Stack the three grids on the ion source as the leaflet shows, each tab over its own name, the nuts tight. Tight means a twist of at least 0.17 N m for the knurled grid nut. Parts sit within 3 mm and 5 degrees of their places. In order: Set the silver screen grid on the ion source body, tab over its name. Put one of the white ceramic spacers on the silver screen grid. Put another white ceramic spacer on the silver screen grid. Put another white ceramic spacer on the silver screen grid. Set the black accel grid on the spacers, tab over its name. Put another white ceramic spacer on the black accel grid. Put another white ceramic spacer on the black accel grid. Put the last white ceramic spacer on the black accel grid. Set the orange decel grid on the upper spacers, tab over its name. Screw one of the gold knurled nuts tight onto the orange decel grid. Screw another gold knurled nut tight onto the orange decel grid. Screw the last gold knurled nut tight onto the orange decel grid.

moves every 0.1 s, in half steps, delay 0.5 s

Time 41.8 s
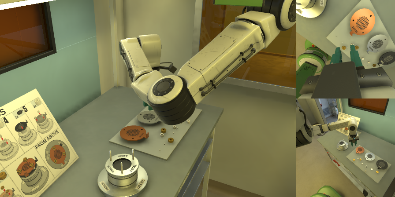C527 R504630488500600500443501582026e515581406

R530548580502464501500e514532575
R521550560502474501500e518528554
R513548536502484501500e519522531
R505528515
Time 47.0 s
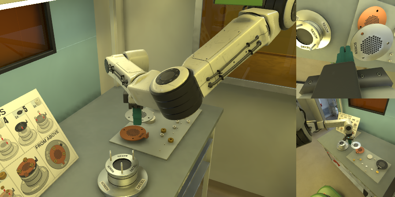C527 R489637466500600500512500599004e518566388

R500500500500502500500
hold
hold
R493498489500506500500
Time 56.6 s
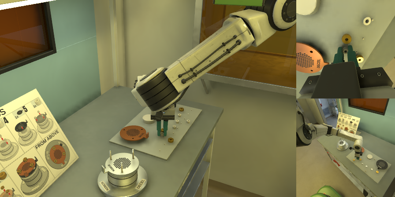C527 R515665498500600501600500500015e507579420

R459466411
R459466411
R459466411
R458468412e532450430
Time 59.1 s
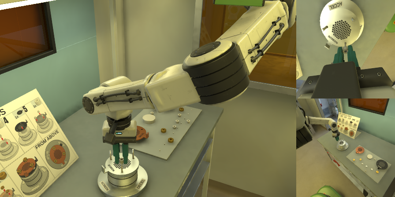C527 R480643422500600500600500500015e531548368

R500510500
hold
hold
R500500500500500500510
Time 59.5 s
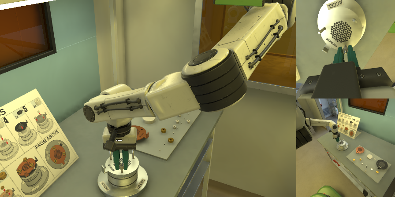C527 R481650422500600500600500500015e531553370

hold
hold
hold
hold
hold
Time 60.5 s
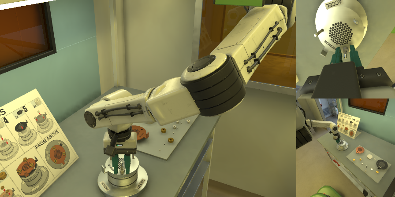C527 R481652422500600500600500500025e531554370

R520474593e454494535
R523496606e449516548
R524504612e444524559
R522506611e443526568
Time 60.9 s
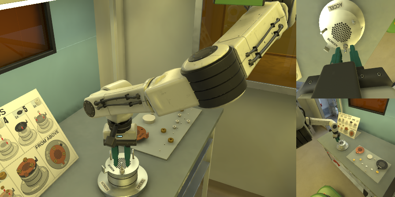C527 R481642426500600500600500500025e530548369

R523510609e445526572
R523512609e449528577
R523514609e452530583
R523516609e456530588
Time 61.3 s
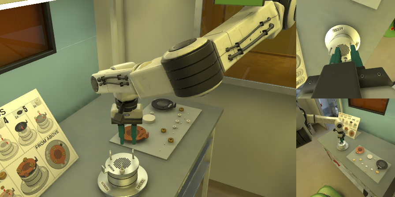C527 R486639448500600500600500500028e519549379

R524518608e463532593
R524518608e468530596
R523518609e473528599
R523518609e481528601
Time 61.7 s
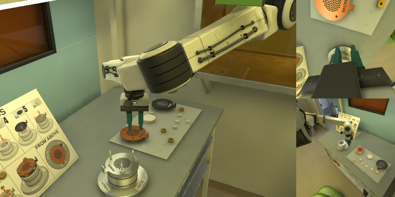C527 R490641472500600500600500500028e507555396

R522518608e487526603
R524518608e493522604
R523518609e499520606
R523518609e506518608
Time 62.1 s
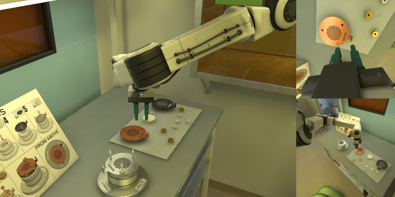C527 R495646496500600500600500500028e500562417

R524520608e512518605
R521526598e519518597
R517542579e526522583
R509554553
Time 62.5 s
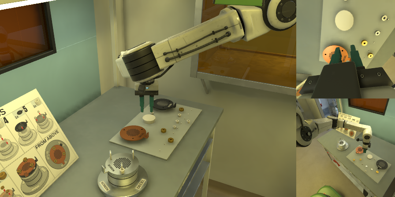C527 R500650519500600500600500500028e498567440

R505558527
R500546507
R500522500
hold
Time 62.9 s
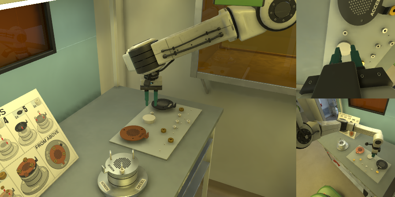C527 R504656540501600499600499500028e502571462

hold
hold
R498508499
R497516498
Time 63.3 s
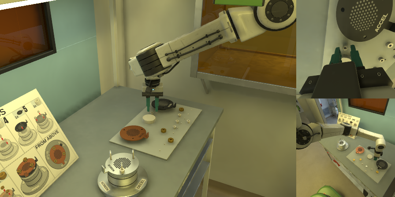C527 R505666543500600500600500500028e506576467

R498520499
R500516500
R500508500
hold
hold
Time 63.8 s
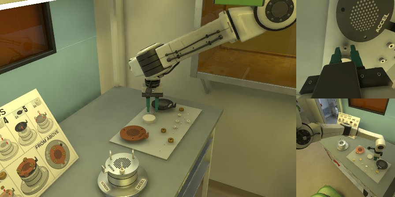C527 R505667543500600500600500500028e506577467

R500500500502500501482
hold
hold
hold
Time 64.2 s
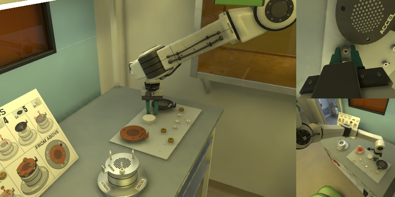C527 R504670543500600500600500500028e507578467

hold
hold
hold
hold
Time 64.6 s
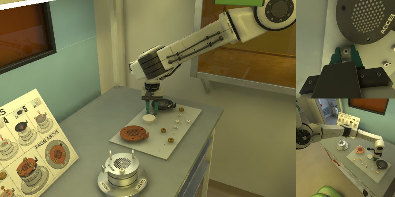C527 R504670543500600501600500500028e507578467

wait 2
R501478498
R499454497e482474491
R493432484e471462475
R489424465
R479440435
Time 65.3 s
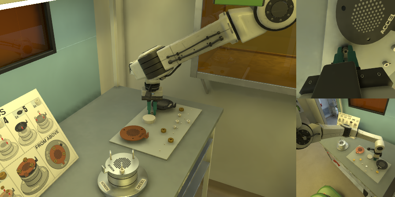C527 R504670543500600501600500500015e507578467

R472464414
R467478402e482482404
R466478400e487478404
R466478400e494478404
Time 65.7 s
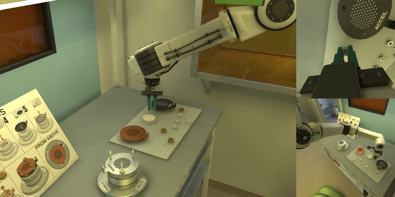C527 R504659541499600501600501500015e502571461

R466480400e500478406
R467480399498500499500
R467480402
R467480402
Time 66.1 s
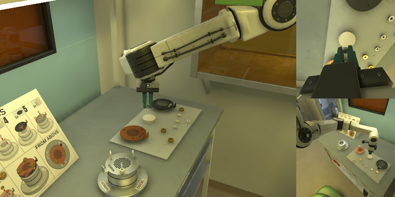C527 R498651522499600501600501500015e498567440

R467478402e519470413
R466478400e523468418
R466480400e528472421
R467482402e531472425
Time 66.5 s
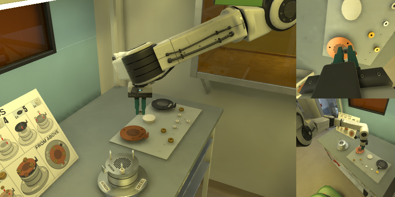C527 R490646501500600501600500500015e499563419

R467480402
R466482400
R466486400
R466492400
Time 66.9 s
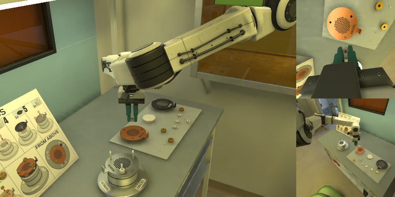C527 R483642479500600501600500500015e505557401

R468500404e536486454
R476512426e525494471
R483522452
R493520477
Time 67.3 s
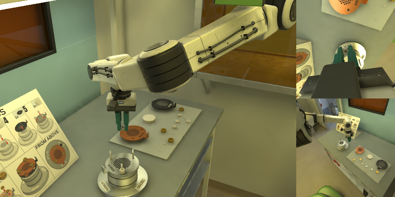C527 R476638457500600501600500500015e513552386

hold
hold
hold
R497504501
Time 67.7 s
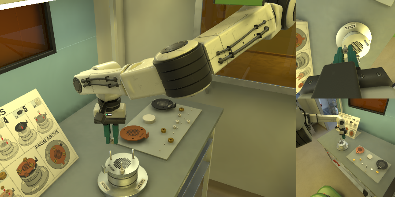C527 R470639439500600501600500500015e519551379

R497512501
R500518500
R502522501
R502530501
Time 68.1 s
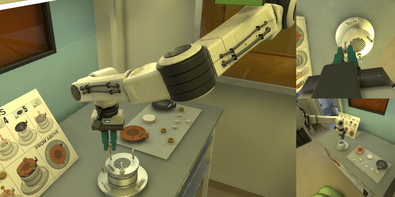C527 R470641438500600500600500500015e520552379

R500538500
R500532500
R500520500
R500508500
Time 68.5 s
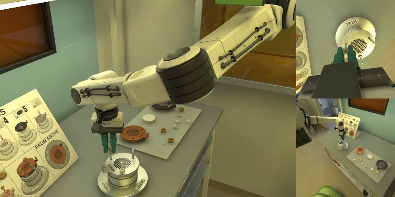C527 R470645438500600500600500500015e520554380

hold
hold
hold
R500500500500500500510
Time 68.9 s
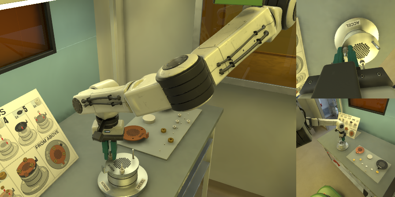C527 R470651438500600500600500500015e520558382

R500500500500500500509
hold
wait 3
R500488500
R500468500e495474492
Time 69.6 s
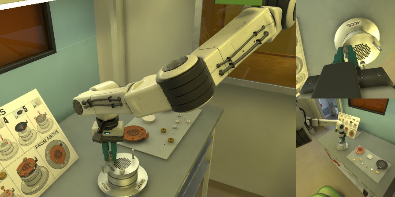C527 R470652438500600500600500500019e520559382

R508446510500500500504
R523432527
R542444545
R558474565
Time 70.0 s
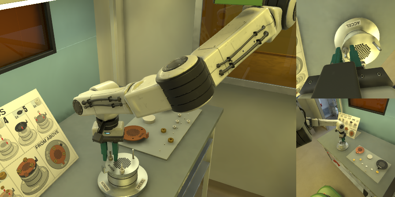C527 R470651438500600500600500500024e520558381

R569498579e479508527
R572508581e473512535
R570510580
R570512580
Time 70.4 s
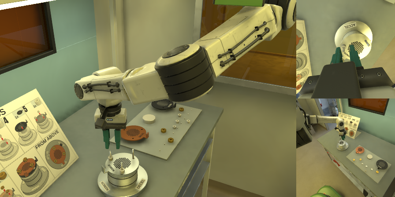C527 R474639443500600500600500500028e519551380

R570514580
R571516578
R570518580
R570518580e473536573
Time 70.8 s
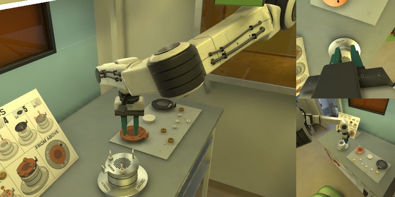C527 R489640460500600500600500500028e514554386

R570516580
R570516580
R570516580
R570516580
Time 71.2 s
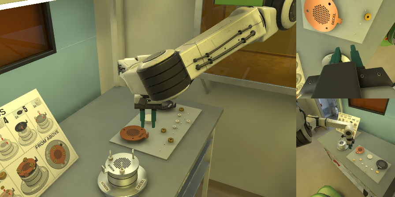C527 R504643478500600500600500500028e508562398

R570516580
R570516580e503538596
R569518579e508534597
R570520577e515534597
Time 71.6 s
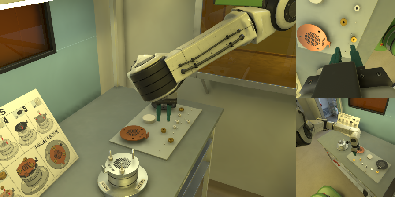C527 R519647495500600500600500500028e504570416

R562530570
R550544555
R531552536
R515554517
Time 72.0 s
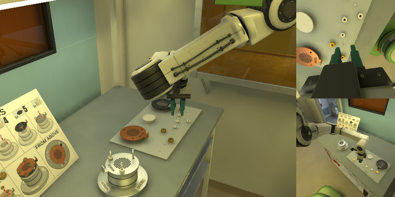C527 R534651512500600500600500500028e504579436

R504542505
R502520501
R500504500
hold
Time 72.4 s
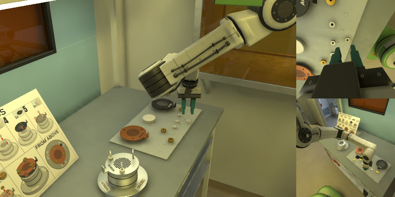C527 R545660525500600500600500500028e510587451

hold
R499508497
R499516497500498500500
R501520498
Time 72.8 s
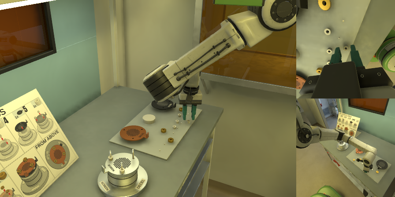C527 R546665525500600500600500500028e512589452

R500516500
R498510499
hold
hold
R502498501500500500482
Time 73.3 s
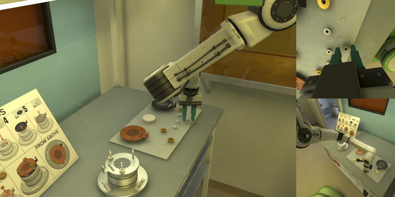C527 R545668525500600500600500500028e513590451

hold
hold
hold
hold
